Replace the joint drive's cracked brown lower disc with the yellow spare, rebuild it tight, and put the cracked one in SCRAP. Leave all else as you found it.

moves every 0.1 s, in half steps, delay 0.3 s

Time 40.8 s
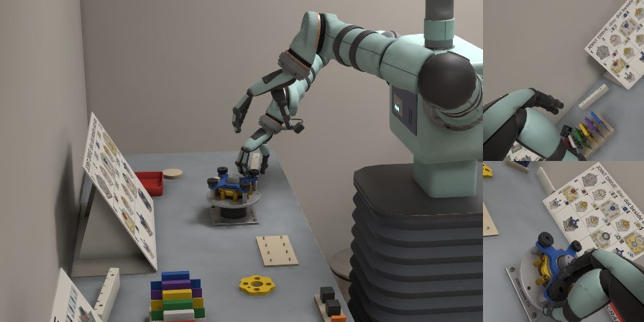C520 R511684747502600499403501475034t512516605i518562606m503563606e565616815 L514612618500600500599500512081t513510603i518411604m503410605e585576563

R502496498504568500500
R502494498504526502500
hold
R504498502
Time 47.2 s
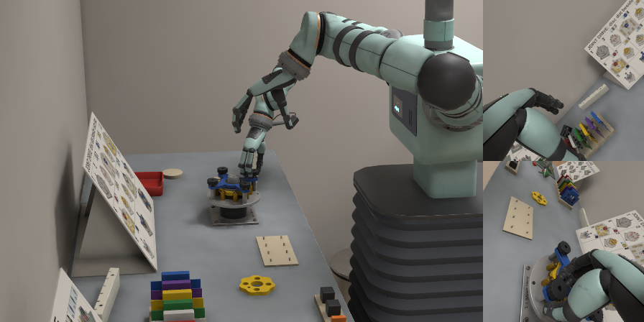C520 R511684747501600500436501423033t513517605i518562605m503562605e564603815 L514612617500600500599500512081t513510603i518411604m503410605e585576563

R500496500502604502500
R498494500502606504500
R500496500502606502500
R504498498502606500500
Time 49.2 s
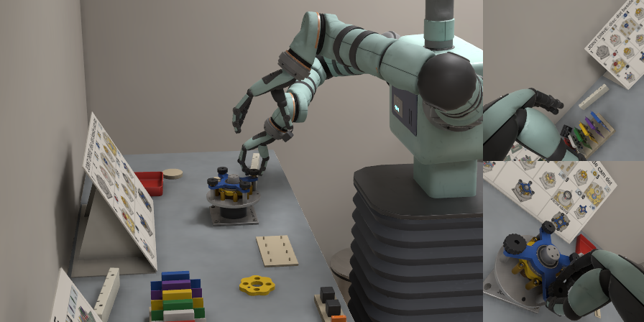C520 R511684747501600501400501501019t514524604i518557605m503555604e563622813 L514612617499600500599500512081t513510603i518411604m503410605e585576563

R500496500498416500500t501525490i497485495m500492497e492442500
R500496500498424500500t501519493i497488496m500495498
R500496502498428500500t501516495i498491498m500496499
R498496502500430500500t500513496i499493498
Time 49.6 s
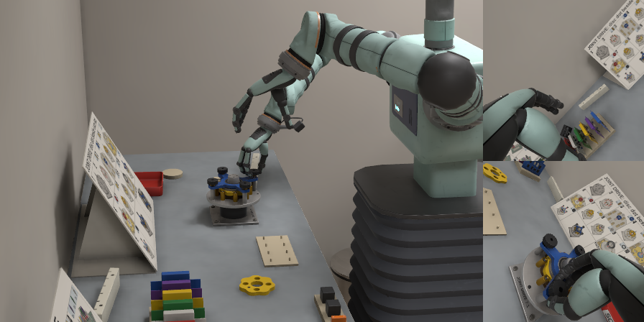C520 R511684747501600501425501434019t513524604i519556605m503556605e566607816 L514612618500600500599500512081t513510603i518411604m503410605e585576563

R498496502500424500500t499512497i499492498m501496499
R500496500498410500500t498513496i499490497e463530479
R500496498498398498500t499518494i499486496m501494498
R500496498500392498500t499521492i499484495m501493497
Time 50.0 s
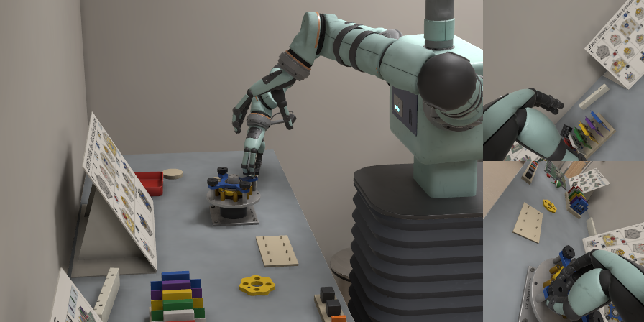C520 R511684747500600501472501404020t515524604i518558605m503556605e562606814 L514612617499600500599500512081t513510603i518411604m503410605e585576563

R500496498500392498500t500523491i499483495m501492497
R500496498500392500500
R502496498500392500500t500523491i499483494e434514438
R502496498502392500500t500522491i499484494m500492497
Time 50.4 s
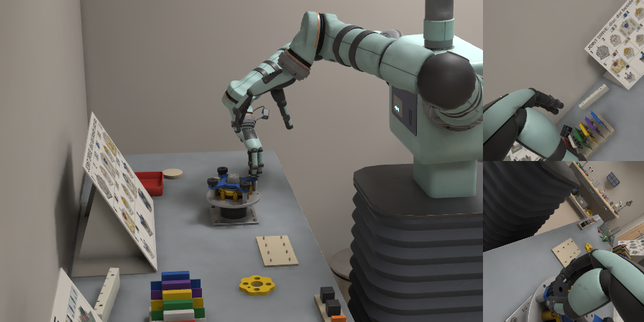C520 R511684747500600500557500418020t514525604i518557605m504556605e551613807 L513612618500600500599500512081t513510603i518411604m503410605e585576563

R502498498502392500500t500521492i499485495m500493497
R504498498502390500500t501520493i498487496
R502496498502390500500
R502496498502392500500t502520493
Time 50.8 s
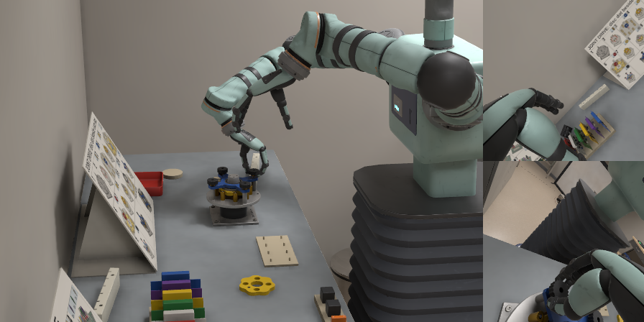C520 R510684747500600499597500475020t512524604i519556605m503556605e539616795 L514612617500600500599500512081t513510603i518411604m503410605e585576563

R504496498502406500500t502519493m501494498
R504496498502446500500
R504498500502482500500
Rt502522492i500485495m500493498
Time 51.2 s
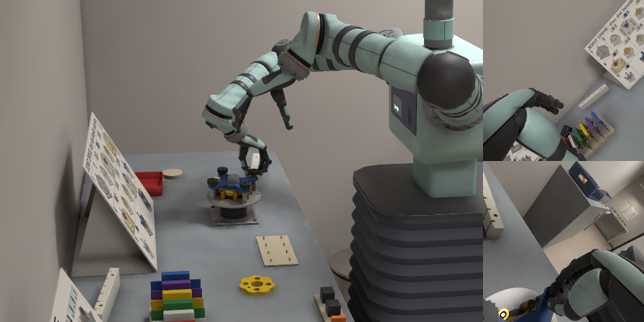C520 R510684747500600499586500551020t512524604i518557605m503556605e533616787 L514612617500600500599500512081t513510603i518411604m503410605e586576563

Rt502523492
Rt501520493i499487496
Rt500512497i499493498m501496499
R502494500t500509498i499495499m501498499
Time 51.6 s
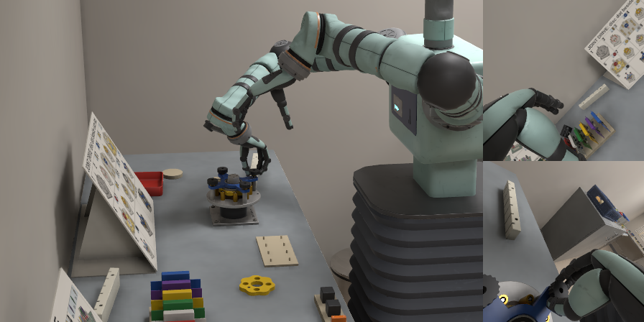C520 R510684747500600500582500558020t512524604i519556605m503556605e532616786 L514612617500600500599500512081t513510603i518411604m503410605e586576563

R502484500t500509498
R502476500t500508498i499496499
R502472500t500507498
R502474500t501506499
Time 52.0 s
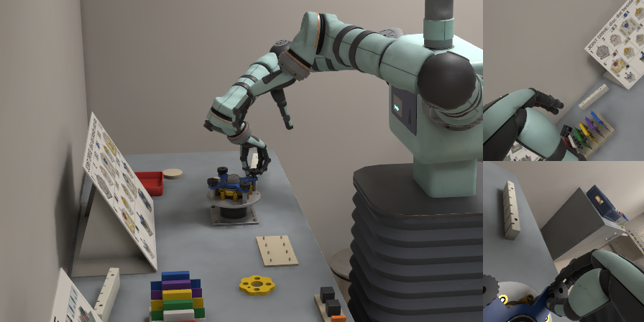C520 R510683747500600500582500557021t512523604i518557605m504557605e532615786 L514612617500600500599500512081t513510603i518411604m503410605e586576563

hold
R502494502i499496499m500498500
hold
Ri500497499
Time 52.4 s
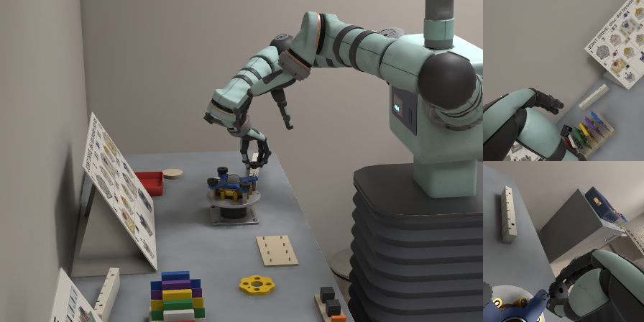C520 R510678747500600500582500558022t512523604i518557605m504557605e532612787 L514612617500600500599500512081t513510603i518411604m503410605e586576563

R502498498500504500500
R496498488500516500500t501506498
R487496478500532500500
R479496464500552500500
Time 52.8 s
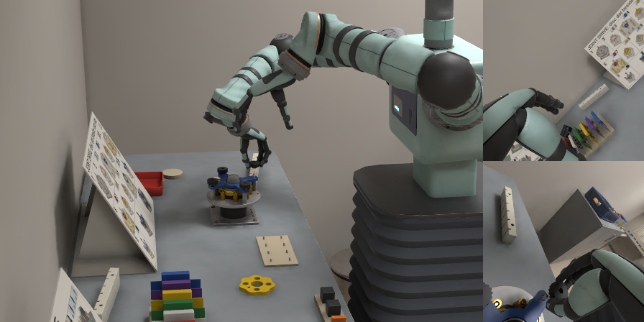C520 R510678747500600500583500556022t512523605i518557605m503557605e532612787 L514612617500600500599500512081t513510603i518411604m503410605e586576563

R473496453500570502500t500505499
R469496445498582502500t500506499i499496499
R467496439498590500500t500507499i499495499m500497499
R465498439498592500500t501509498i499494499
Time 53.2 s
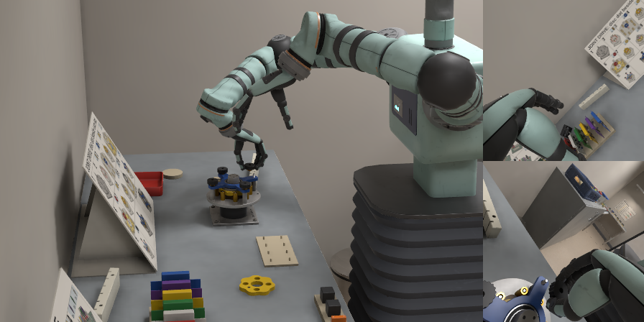C520 R505678738500600501599500514022t512523604i518557605m503557605e529612782 L514612617500600500599500512081t513510603i518411604m503410605e586576563

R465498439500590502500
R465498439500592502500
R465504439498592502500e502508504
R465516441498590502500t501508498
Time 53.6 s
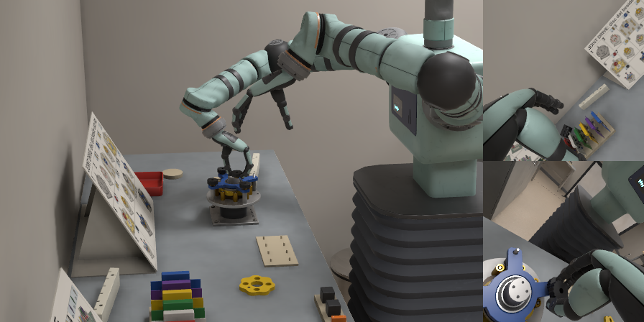C520 R497678726501600501589500455021t512523604i517557605m503557605e528615778 L514612617500600500599500512081t513510603i518411604m503410605e586576563

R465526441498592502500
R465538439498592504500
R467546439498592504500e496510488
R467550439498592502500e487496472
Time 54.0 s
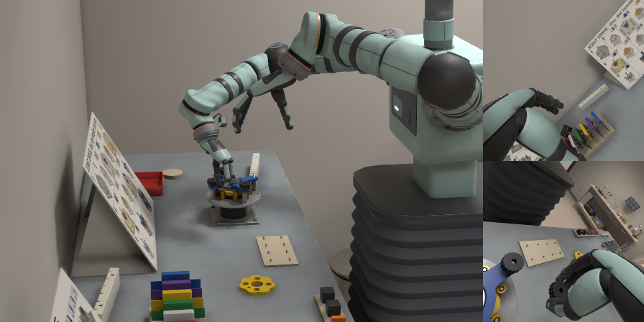C520 R489682712501600501540500408021t513523604i517557605m503557605e528618778 L514612617500600500599500512081t513510603i518411604m503410605e586576563

R469546441498586504500e479484456
R475536451498572504500
R481528460498558504500e474452431
R481524464500552502500e478458421
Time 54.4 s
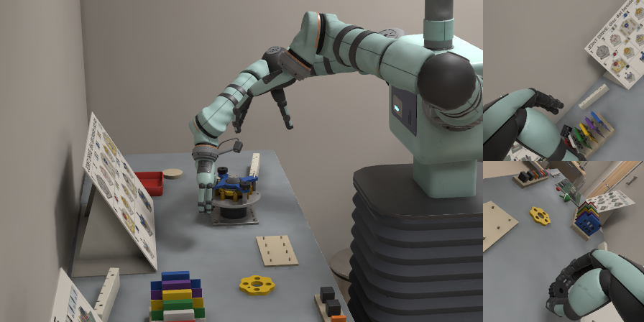C520 R481693699501600501473501404021t513523604i517557605m503557605e526617772 L514612617500600500599500512081t513510603i518411604m503410605e586576563

R481530462500554502500e491510438
R479538458500562502500e503562456
R481538468498548504500
R492534488500522504500
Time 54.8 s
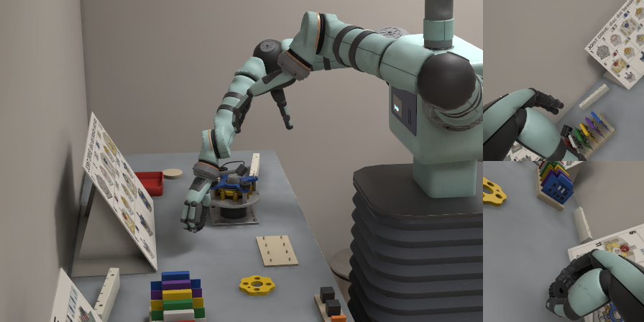C520 R476701690502600501435501424021t513523604i517557605m503557605e521612758 L514612617500600500599500512081t513510603i518411604m503410605e586576563

R500528498500506502500
R502520500t500505499i500496499
R502510502
R502500502500500502500
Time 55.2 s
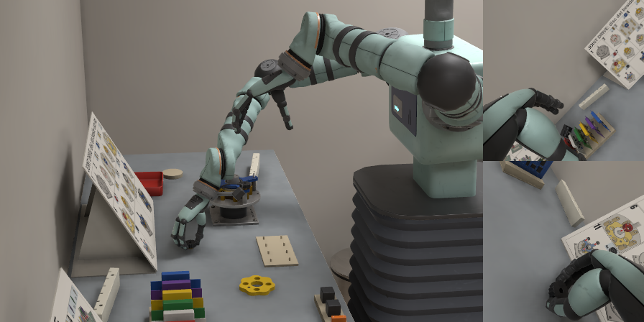C520 R473709686501600500420501440021t513523604i517557605m503557605e523623753 L514612617500600500599500512081t513510603i518411604m503410605e586576563

Rm501498499
Ri500497499
Rt500505499
Rt500502500i500499500m500499500
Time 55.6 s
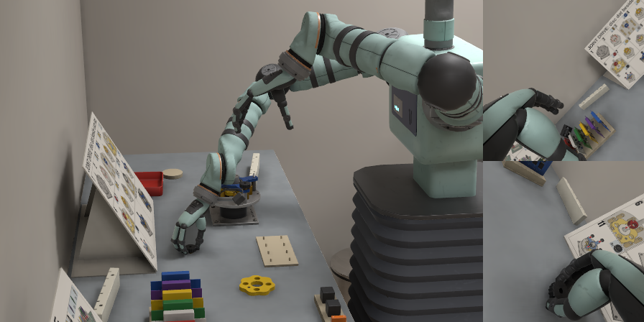C520 R473710686500600500420500440022t512522604i518557605m503557605e523624752 L514612617499600500599500512081t513510603i518411604m503410605e586576563

Rt500499500i499500500m499500500
Ri500501500m499501500
Rt500498500i500502500m500502500
Rt500498500i500503500m500503500
Rt500496500i500504500m500504500
Rt500494500i500505500m500505500
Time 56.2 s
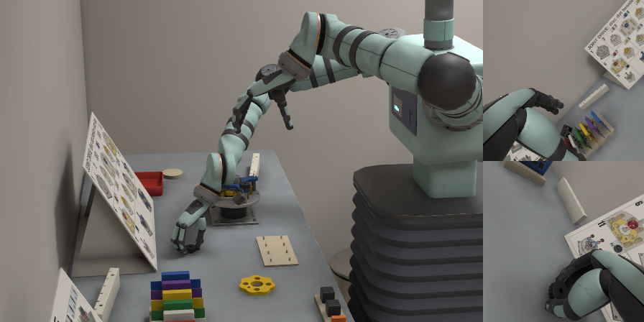C520 R473710686500600500420500440026t512520605i518559605m503558605e523624752 L514612617500600500599500512081t513510603i518411604m503410605e586576563

Rm500504500
hold
hold
hold
hold
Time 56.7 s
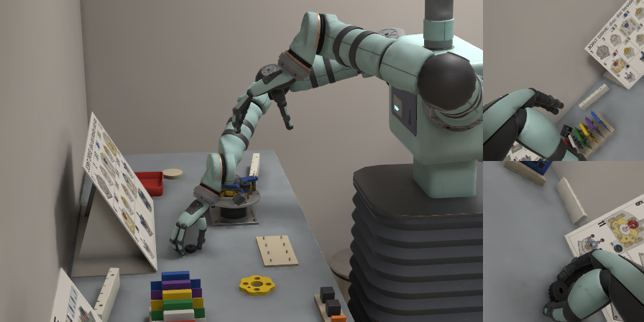C520 R473710686500600500420500440037t512515605i518564605m503564605e523624752 L514612617500600500599500512081t513510603i518411604m503410605e586576563

R502488502
R502476502
R504464512500508500500
R509454526500516500500
R513448546500528500500
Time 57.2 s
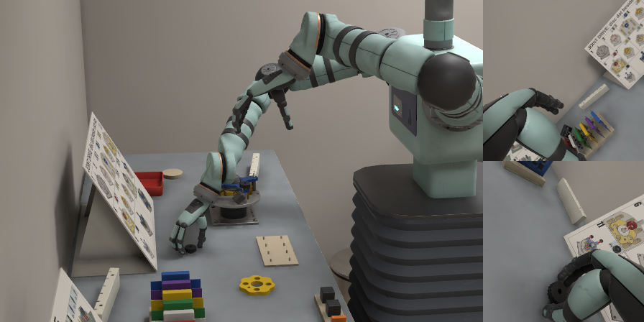C520 R473708686500600500420500440037t512514605i518564605m503564605e523623753 L514612617500600500599500512081t513510603i518411604m503410605e586576563

R518446566500542500500e505470560
R520446576500550500500e507466560
R520446580500552498500
R520446580500552498500
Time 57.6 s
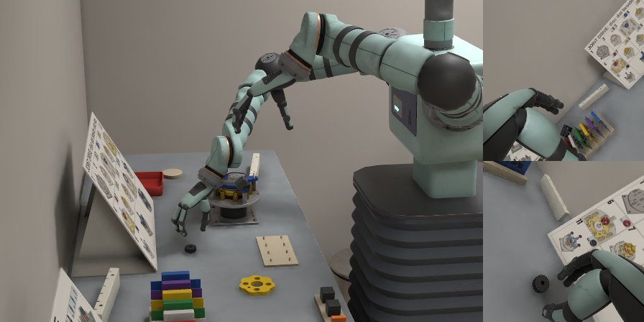C520 R475697695500600500409500459037t512514605i518564605m503564605e524617765 L514612617500600500599500512081t513510603i518411604m503410605e586576563

R520446580502552500500
R520448580502552500500
R520452578502552498500e515462536
R520464572502548498500e513462528
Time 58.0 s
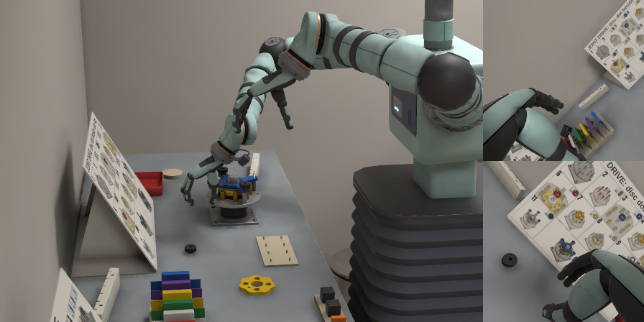C520 R479686712499600499400499497037t512514605i518564605m503564605e527610777 L514612617500600500599500512081t513510603i518411604m503410605e586576563

R515476562502542498500
R511488546502532498500
R509494532502520498500
R506498518502510500500
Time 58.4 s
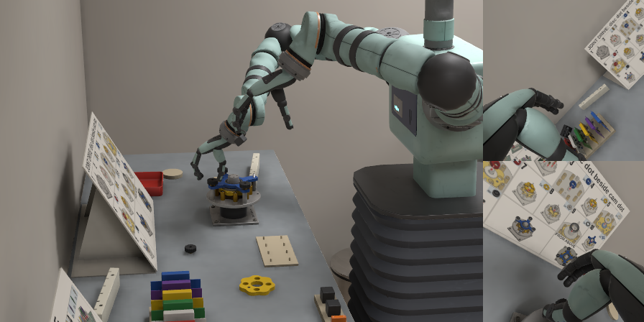C520 R483678728499600499405500532037t512514605i518564605m503564605e530603784 L514612617500600500599500512081t513510603i518411604m503410605e586576563

R504498508500504500500
R502498502
hold
R502498500t501502500m500499500
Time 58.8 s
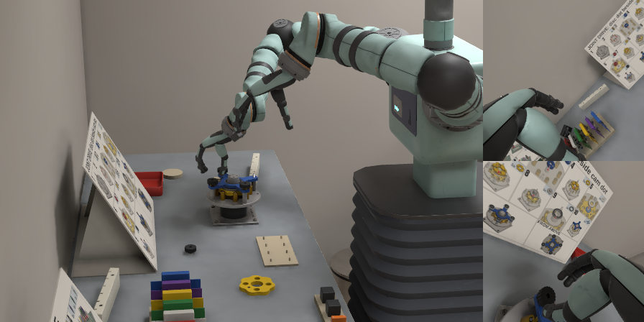C520 R484678732500600500409500541037t512514605i518564605m503564605e531602786 L514612617500600500599500512081t513510603i518411604m503410605e586576563

R502504500t501504499m501500500
R502510500t501508499i500497500m500499500
R502516500t500501500i500498500m500498500
R502522500t500502500m500499500
R502520500t500497500m500499500
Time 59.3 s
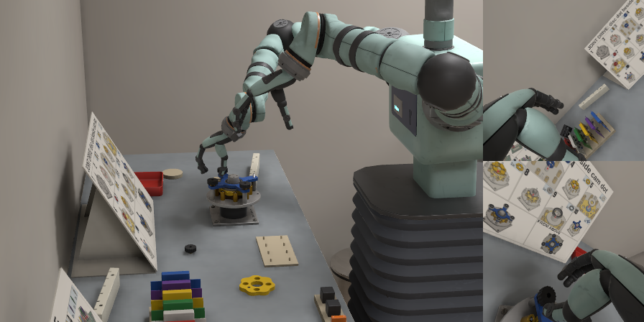C520 R484679732500600500409500541035t513517604i518564605m504564605e531603785 L514612617500600500599500512081t513510603i518411604m503410605e586576563

R504516500t500498500
R502508500
hold
hold
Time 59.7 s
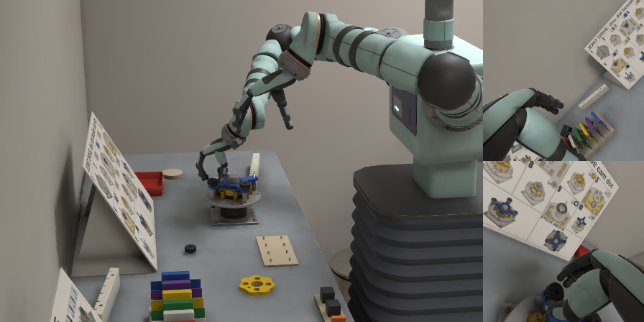C520 R484684732500600500409500541032t513518604i518562605m503562605e530606784 L514612617500600500599500512081t513510603i518411604m503410605e586576563

hold
R502498502500498500500t500504500i500496500m500496500
R502498502500496500500
R502496502500490500500i500496500m500496500
R502496500500476500500t500503500i500496500m500496500
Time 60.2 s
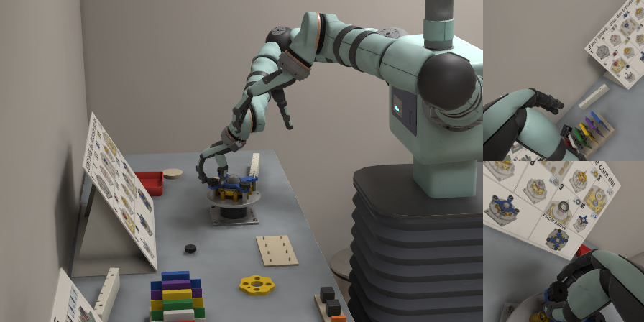C520 R484685732500600500409500541031t513518604i518562605m503561605e530606784 L514612617500600500599500512081t513510603i518411604m503410605e586576563

R502496500500458500500t500503500m500496500
R502498502500430500500t500499500i500501500m500501500e527490541
R502498502500408500500t501520493i499488496m500494497
R504496502498396500500t504539480i499475489m501487494e529474537
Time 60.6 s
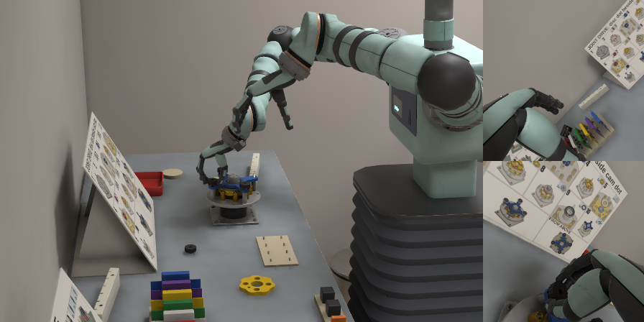C520 R484684731501600500401500516024t513521604i518558605m503557605e532606788 L514612617500600500599500512081t513510603i518411604m503410605e586576563

R504496502498400500500t507547467i499467482m501481491
R500494502498426500500t506545469
R500494502498452500500t506545468i499466482m501480491
R500496500498464500500t504543471i499469484m501481492e483458472
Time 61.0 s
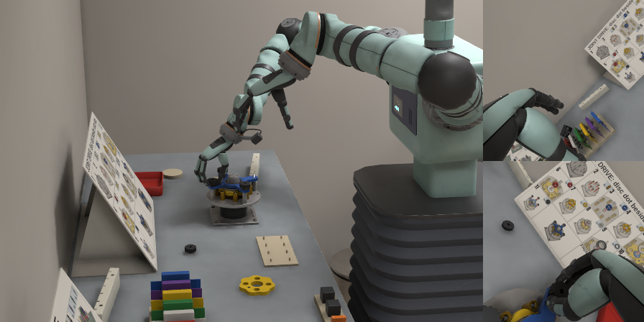C520 R485685732501600501412501452019t515525603i517556604m503557604e538600795 L514612617499600500599501512081t513510603i518411604m503410605e586576563

R500496500500466500500t503539476i499472487m501484493e475448457
R498496500500468502500t501535482i499477490m500487495e496500494
R498496502500468502500t500528487i499481493m500489496e515552530
R498496502502452498500t497522492i501486496m500493498
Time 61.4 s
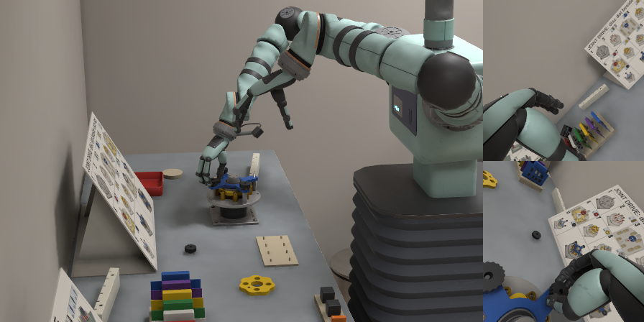C520 R485685732500600500435500424018t516524604i517555604m504555605e535591790 L514612617500600500599500512081t513510603i518411604m503410605e585576563

R498496502500432498500t495514496i503490498m501496499
R498496502498416498500t493509497i502494498m501497499
R500496500498406500500t493509498i500495499m501497499
R500496498498398500500t494510497i500494498
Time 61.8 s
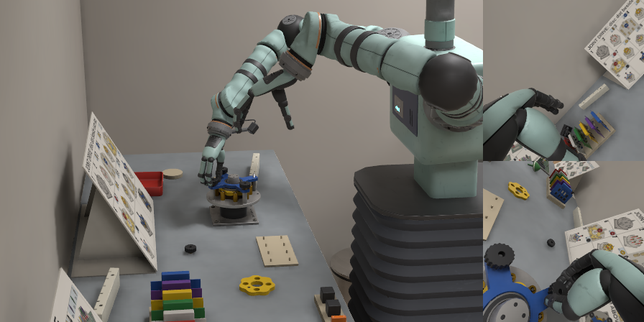C520 R485685732500600502464502407020t516523604i517556605m503555605e538605796 L514612617499600500599501512081t513510603i518411604m503410605e585577563

R498496498498396498500t496518494i499489496m500493497e462554427
R498496498500396498500t499528489i499483494m500490496e462554413
R500496496500394500500t500532485i499480492m500488495e462544401
R500496496500394500500t501534483i498478491m501487494
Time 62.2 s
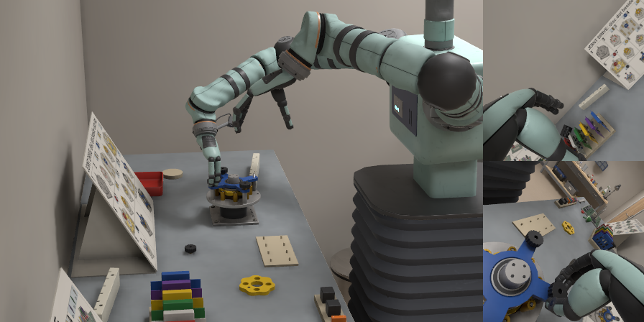C520 R484685732500600500537500407021t514523604i518556605m503556605e533618786 L514612618499600500599501512081t513510603i518411604m503410605e585576563

R500496494502394500500t501533484
R502496494502394502500t501531486i499479492m501487495
R502496492502396502500t500529487m501488495
R502496492504394500500t498528488i503480493m501489496
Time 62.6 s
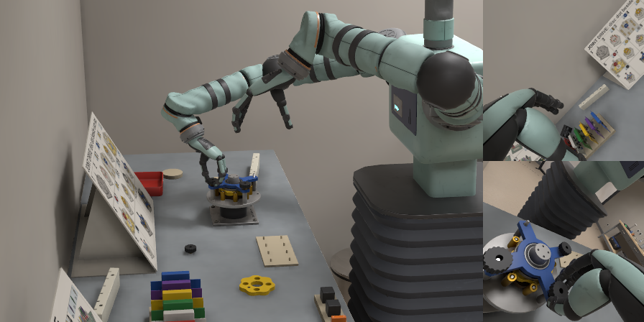C520 R484685733500600499592500462019t514524604i514556605m503556605e525623767 L514612618500600500599500512081t513510603i518411604m503410605e585576563

R504496494502394500500t497524490i499484494m501491496e493492468
R504496496502394500500t497520493i498487496m501492497e496482490
R504496496502394500500t497517494i498489496m501493497e496480502
R506496496500408500500t497515495i499490497m501493498
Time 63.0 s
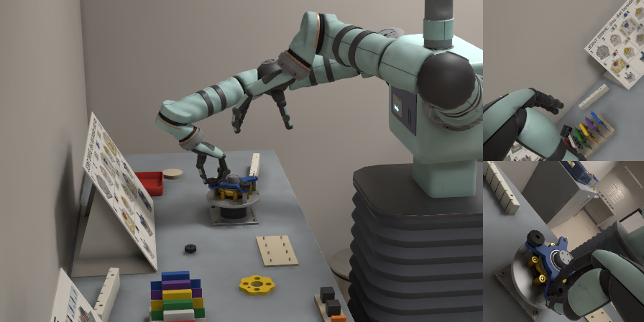C520 R484685732500600499592500539019t513524604i519556605m503556605e523622757 L513612617500600500599500512081t513510603i518411604m503410605e586576563

R506496496500448500500t498516495
Rt498521493i499486496m500491497
Rt500527489i498482494m500489496
Rt500528488i498481493m501488495
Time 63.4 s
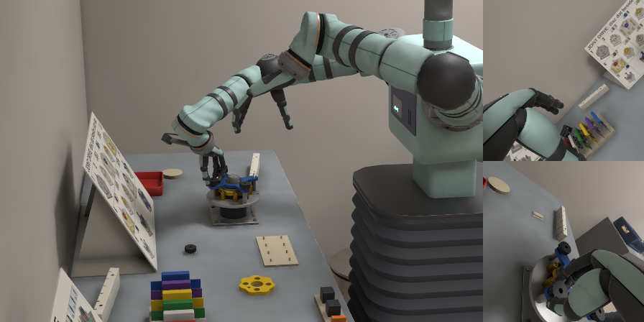C520 R484684732500600500552500586020t513524604i519556605m504557605e523620759 L513612617500600500599500512081t513510603i518411604m503410605e586576563

Rt500519493i499488496m501492497
R506496498500504500500t500504499i500497499m500498499
R506496498500512500500t500499500i500501500m500501500
R506496498500528502500t500499500i500502500m500502500
R504496498500548502500t500498500i500502500m500502500
